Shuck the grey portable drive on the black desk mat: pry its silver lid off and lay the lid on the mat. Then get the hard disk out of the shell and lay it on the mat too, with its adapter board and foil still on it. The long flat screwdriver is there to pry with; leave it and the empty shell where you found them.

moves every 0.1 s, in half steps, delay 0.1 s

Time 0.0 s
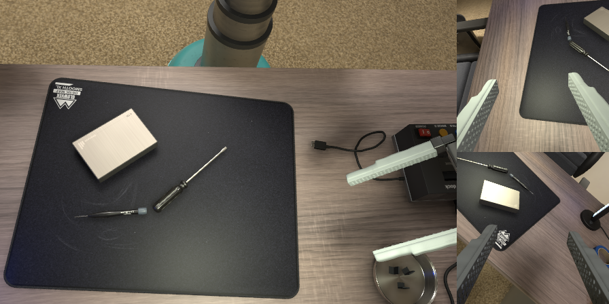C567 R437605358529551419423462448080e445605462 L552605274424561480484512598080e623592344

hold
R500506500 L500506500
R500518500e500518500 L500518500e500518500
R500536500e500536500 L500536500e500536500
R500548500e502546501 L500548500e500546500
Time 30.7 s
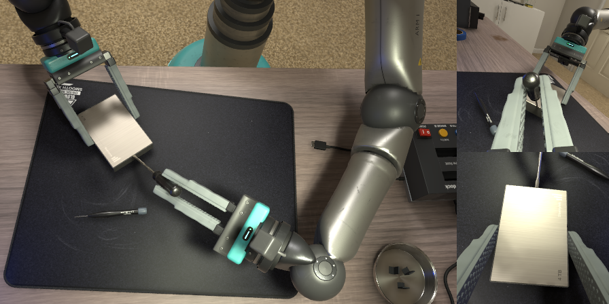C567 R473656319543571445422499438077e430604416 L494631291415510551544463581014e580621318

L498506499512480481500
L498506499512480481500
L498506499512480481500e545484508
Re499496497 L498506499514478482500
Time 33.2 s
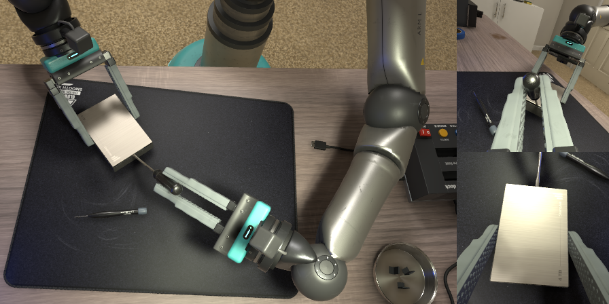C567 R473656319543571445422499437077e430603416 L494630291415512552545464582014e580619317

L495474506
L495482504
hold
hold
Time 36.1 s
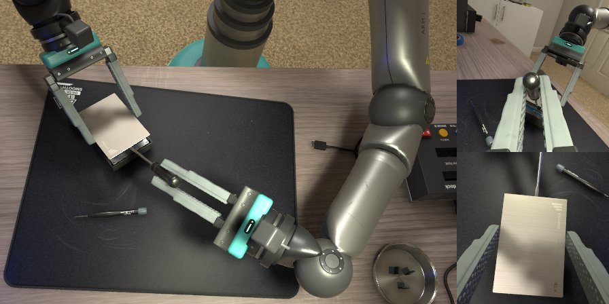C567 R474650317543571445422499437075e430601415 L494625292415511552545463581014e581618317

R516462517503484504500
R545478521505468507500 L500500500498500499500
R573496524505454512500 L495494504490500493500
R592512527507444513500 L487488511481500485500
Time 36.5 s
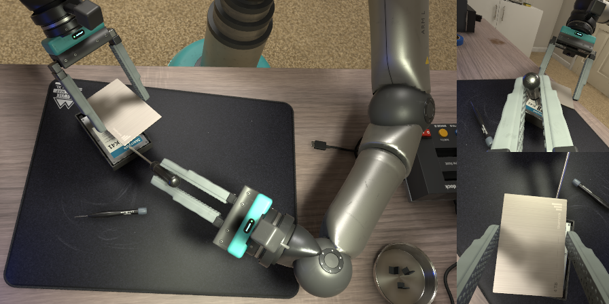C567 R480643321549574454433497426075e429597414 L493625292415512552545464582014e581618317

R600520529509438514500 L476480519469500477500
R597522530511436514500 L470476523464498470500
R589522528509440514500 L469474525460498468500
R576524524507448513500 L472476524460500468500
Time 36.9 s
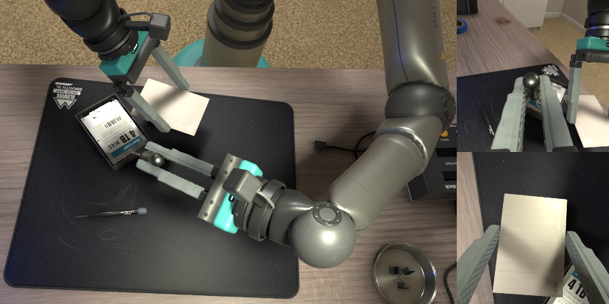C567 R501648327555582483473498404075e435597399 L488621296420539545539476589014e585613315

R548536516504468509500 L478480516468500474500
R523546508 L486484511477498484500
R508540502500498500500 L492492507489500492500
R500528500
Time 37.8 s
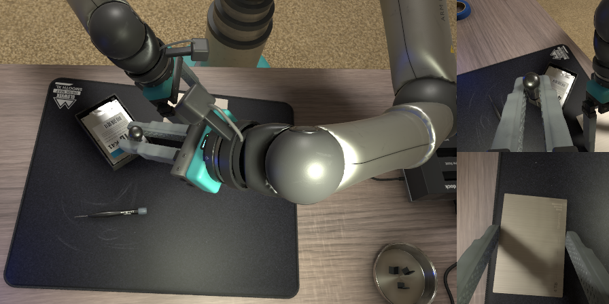C567 R510658330553585496493500400075e444601390 L484617300428561534536490593014e582604310

hold
hold
hold
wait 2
R500480500
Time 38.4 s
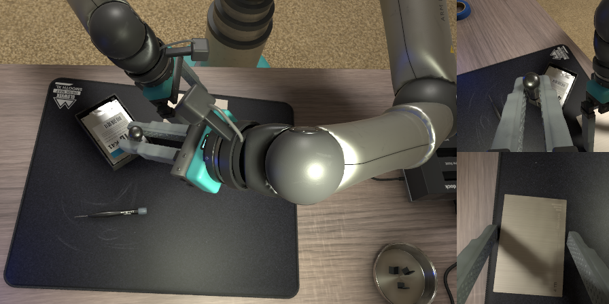C567 R510658330553585496493500400080e443601390 L484617300428561534536490593014e582604310

R498458499500502500500
R485446494499510497500e481470510
R467448490497520494500e470472527
R444464482495536488500
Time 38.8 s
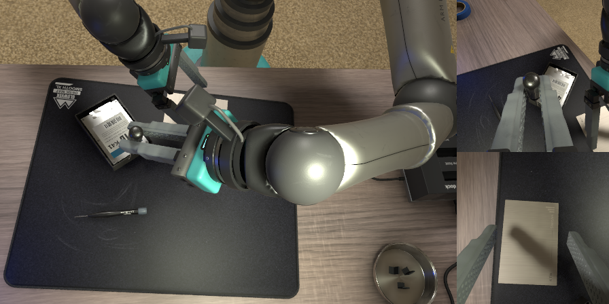C567 R509651329553585494490500401080e442598390 L484617300428561534536490593014e582604310

R424484476492550485500
R412494474491556482500 L500500500
R410494474491556482500
R411496472492556485500
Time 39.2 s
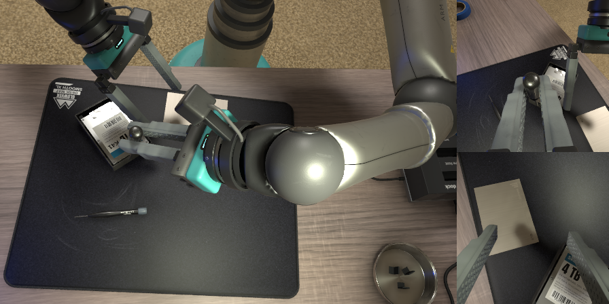C567 R494646325556578471458497409080e433597404 L484617300428561534536490593014e582604310

R415496474492554485500
R431504480493544487500
R451512486496532491500
R475524492497516496500
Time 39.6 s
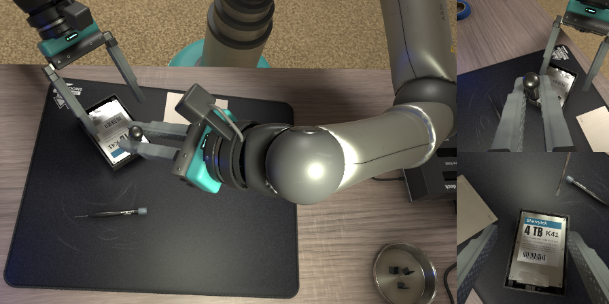C567 R475646319548569445425500434080e429600416 L484617300428561534536490593014e582604310

R490530497498506499500
R500522500
R500508500
hold
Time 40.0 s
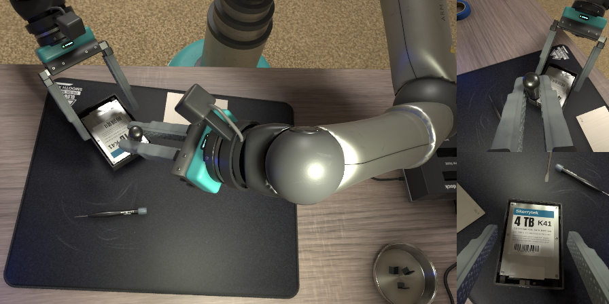C567 R473650319546568442422500438080e429602419 L484617300428561534536490593014e582604310

hold
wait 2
R499500502502498501500
R497504501
R498508499
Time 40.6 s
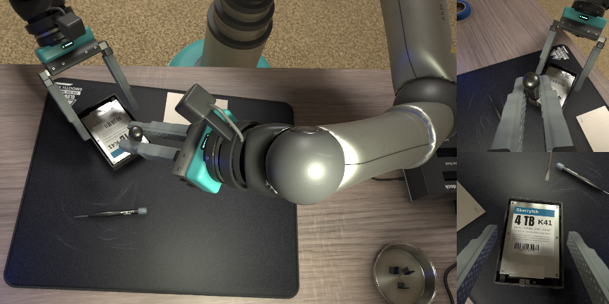C567 R473650319546568443422500437080e429602418 L484617300428561534536490593014e582604310

R502512501
R502512501
R500512500
R500510500
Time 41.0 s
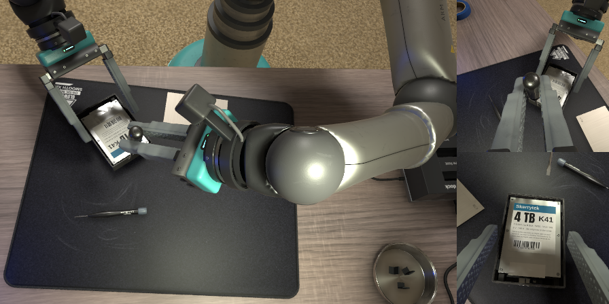C567 R473653319546568443422500437080e430603418 L484617300428561534536490593014e582604310

R500510500
R500512500
R500512500
R500510500
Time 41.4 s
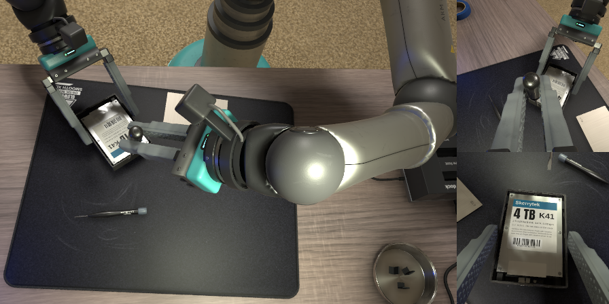C567 R473655319546568443422500437080e430604418 L484617300428561534536490593014e582604310

R500506500
hold
hold
R500500500500500500460
R500500500500500500460
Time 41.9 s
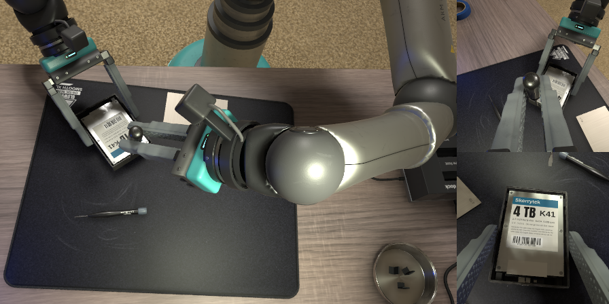C567 R473656319546568443422500437080e430605418 L484617300428561534536490593014e582604310

R500500500500500500490
R500500500500500500490
R500502500500500500490
R500508500
R500514500
R500516500
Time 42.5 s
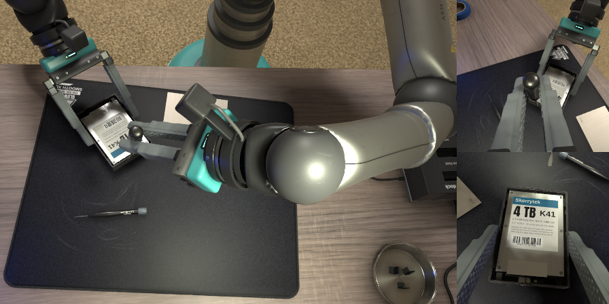C567 R473656319546568443422500437077e430605418 L484617300428561534536490593014e582604310

hold
hold
L491504509496500495500
L482508522490500493500
L472510533487500491500
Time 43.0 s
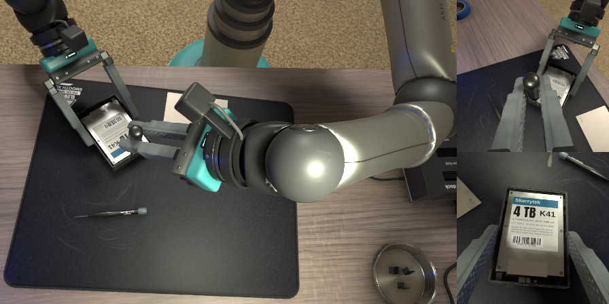C567 R473656319546568443422500437077e430605418 L483617301429562534536491593014e581604310

L471512534488498489500
L477518526491500491500
L489520512496500495500
L496514503498500499500
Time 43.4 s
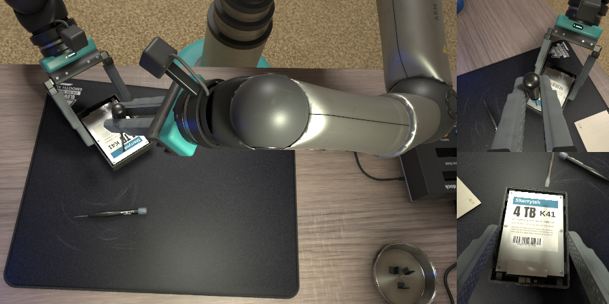C567 R473656319546568443422500437077e431605418 L478620308434570527535497593014e577604309

hold
hold
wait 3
L499502497
hold
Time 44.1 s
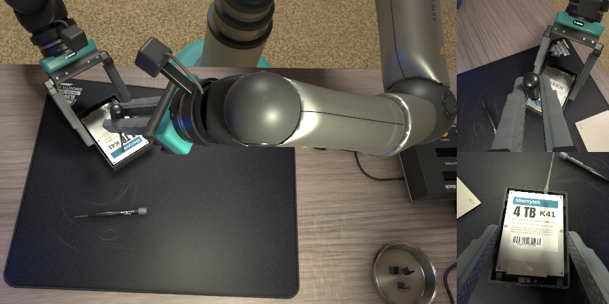C567 R473656319546568443422500437077e431605418 L478621308434570527535497594014e577605309

hold
hold
L505504494
L510508489501498498500
hold
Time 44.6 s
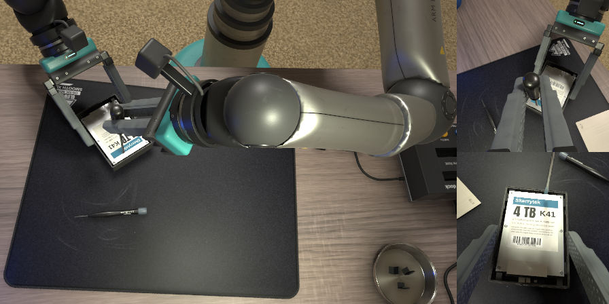C567 R473656319546568443422500437077e431605418 L478622308434570527535497593014e578605309

hold
hold
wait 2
L498504499
L499508497
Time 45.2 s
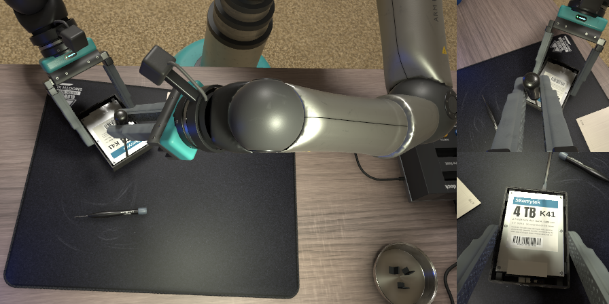C567 R473656319546568443422500437077e431605418 L479623307434571527534497594014e578605310

L501512498
L501512498
hold
hold
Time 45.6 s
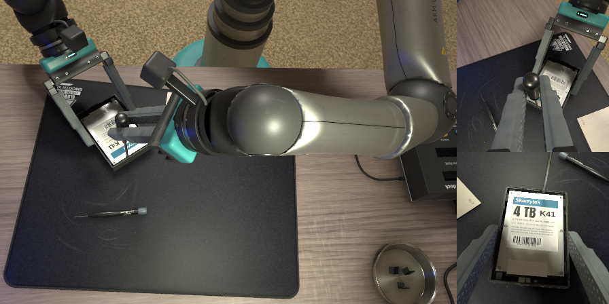C567 R473656319546568443422500437077e431605418 L479625307434570527535497594014e579605310

L498500499498500499500
hold
hold
L501506498
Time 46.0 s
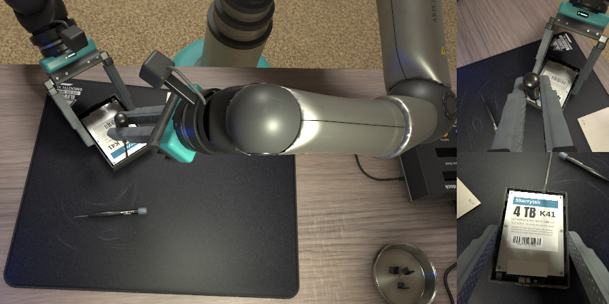C567 R473656319546568443422500437077e431605418 L479625307434571526535497594014e579605310

R499518502 L501510498
L501510498
L499510497
L499514497
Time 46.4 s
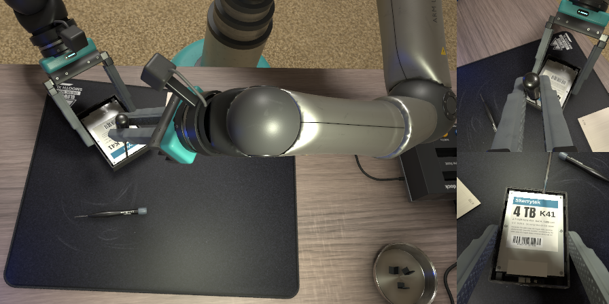C567 R473656319546568443422500437077e431606418 L479626307434570526535497594014e579606310

L498516499
hold
hold
L503512495504500502500
L508508489508500506500
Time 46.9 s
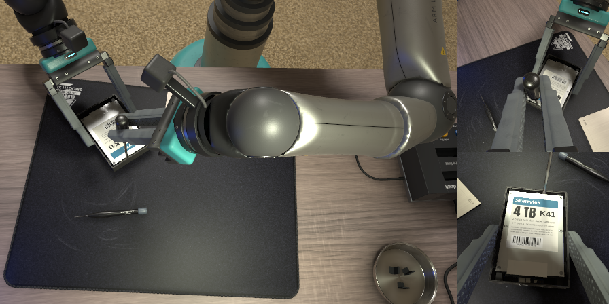C567 R473656319546568443422500437077e431606418 L479626307434570526534497594014e579606310

L510504485511500508500
L510500485511500508500
L510500485511500508500
L510498485511500508500
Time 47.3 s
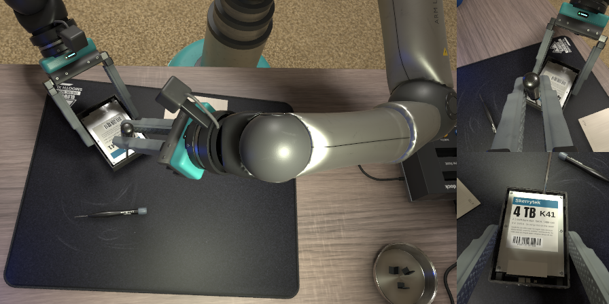C567 R473656319546568443422500437077e431606418 L481626304430564532535492593014e582608311

L511498483511500508500
L514498482513498509500
L515498481512498511500
L516498479514498512500
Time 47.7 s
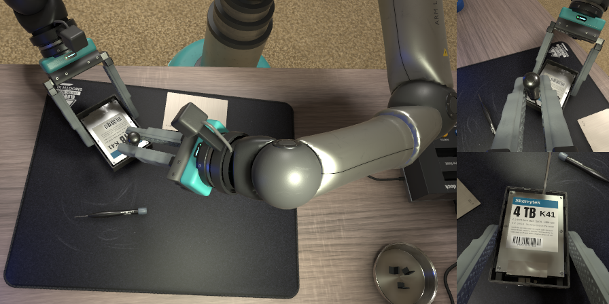C567 R473656318547567443422500437078e431606418 L483626302426557536536487592014e583609313

L515498476514500512500
L516498479514500512500
L514504482511498508500
L511504483510498507500
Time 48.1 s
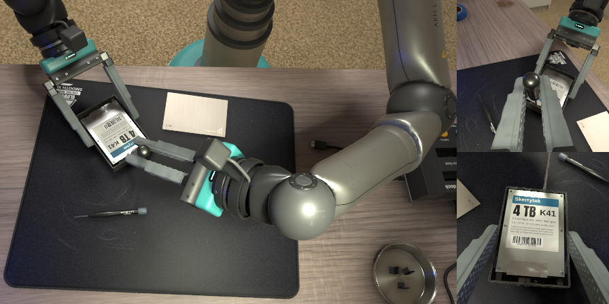C567 R473656318547567442422500437078e431606418 L485626299422546542537481591014e584612314

L510506485510500507500
L508504489506500505500
L500498500497500496500
L491494509489500490500
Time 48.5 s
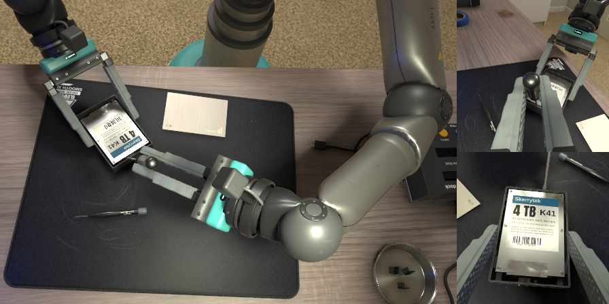C567 R473656318547567442422500437077e431606418 L487627296419537545538476589014e584614315

L486494513484500487500
L485496515484500487500
L487498516484500487500
L487498516484500487500
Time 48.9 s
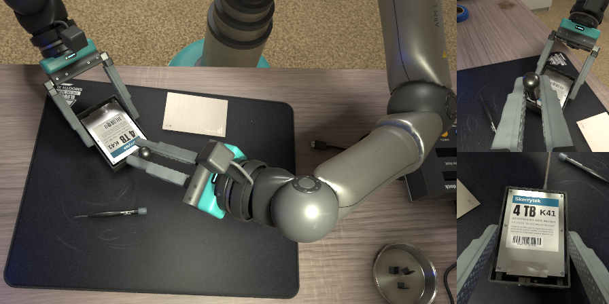C567 R473656318547567442422500437077e431606418 L485626299422548541536481591014e584611314

L486498518484500487500
L485496517482500486500
L485496515484500487500
L487496516485500485500
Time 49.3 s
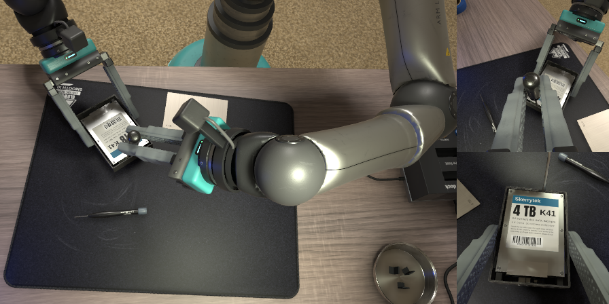C567 R473656318547567442422500437077e431606418 L482625303427560534535490593014e583608312

L487496516485500485500e486480488
L488496514486500488500
L494498508
hold
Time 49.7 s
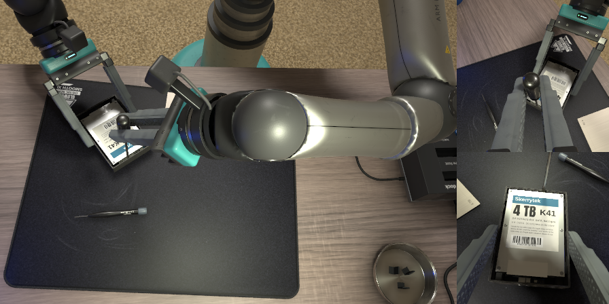C567 R473656318547567442422500437077e431606418 L479624306434570526534497594014e580604310

hold
L498500499
hold
R500520504 L498506499
L500510500
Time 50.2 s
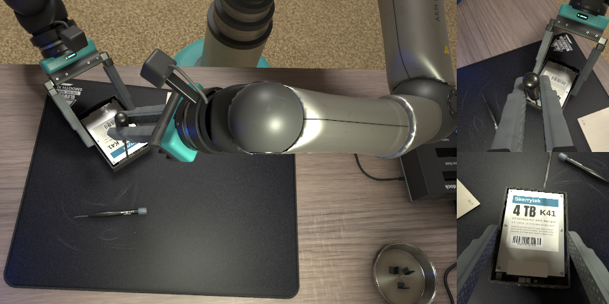C567 R473656318547567442422500437077e431606418 L479624306434570526534497594014e579604310

L500514500
L498512499
L498514499
L498514499
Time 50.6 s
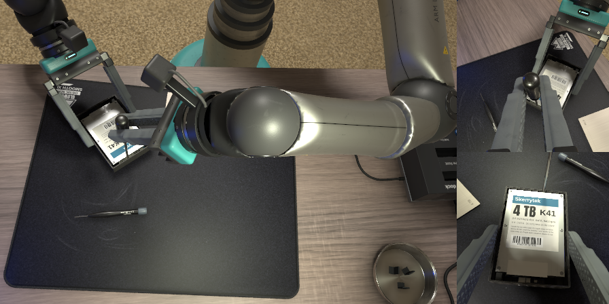C567 R473656318547567442422500437077e431606418 L479626307434570526534497594014e580605310

hold
hold
L503508495505500503500
L508506489510500507500
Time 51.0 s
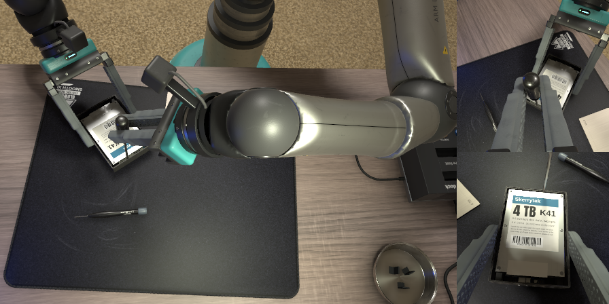C567 R473656318547567442422500437077e431606418 L479626306434570526534497594014e580605310

L510502485511500508500
L510500485511500508500
L510500485513500509500
L514500482512500511500
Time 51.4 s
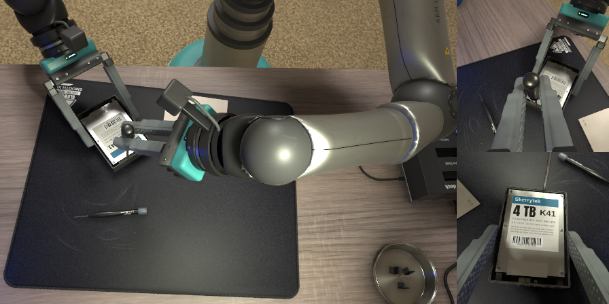C567 R473656318547567442422500437077e431606418 L481627304430564531535493593014e582607311

L515500481514500512500
R497522505 L514498478515498510500
L515498476515498510500
L516500477515498510500
